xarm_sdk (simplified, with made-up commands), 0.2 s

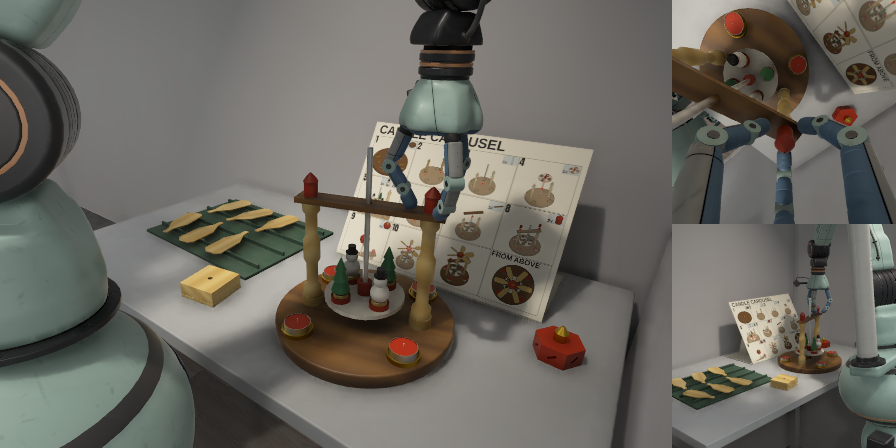R 337 -228 211, 0 0 -100, 23 -97 0, 36, tips 0 -26 145, 23 13 146, -23 13 146. Base. Camera -150 -400 399, 77 50 -40, 55 -84 1
arm.set_servo_cartesian([336.6, -227.6, 210.6, 179.9, 0.2, 13.2])
arm.set_gripper_position(217)
arm.move_thumb(0.0, -25.7, 145.4)
arm.move_index(23.1, 12.7, 145.6)
arm.move_middle(-22.6, 13.4, 145.8)
base.move(0.0, 0.0, 0.0)

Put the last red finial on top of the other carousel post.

arm.set_servo_cartesian([336.6, -227.5, 209.7, 179.9, 0.2, 13.2])
arm.set_gripper_position(494)
arm.move_thumb(0.0, -55.7, 144.4)
arm.move_index(38.4, 22.2, 145.4)
arm.move_middle(-42.6, 24.4, 145.8)
base.move(-0.2, 0.0, 0.0)
